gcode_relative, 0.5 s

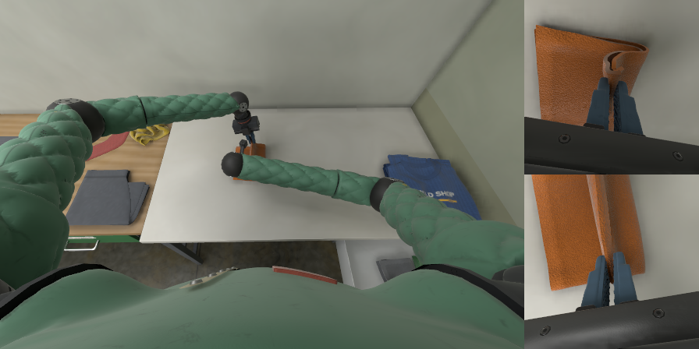R 639 51 908, 50 -21 -84, 0 -97 25, 7. L 788 49 910, -9 -23 -97, 0 -97 23, 7. Base. Head 0 58. Camera 135 2 1674, 52 0 -85, 0 -100 0

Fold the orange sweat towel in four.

T1 G91 G1 X-2.4 Y44.3 Z-32.8 A-10.2 B0.1 C0.0 S4.3
T2 G91 G1 X-0.9 Y44.2 Z-35.5 A-10.2 B0.0 C-0.1 S4.4
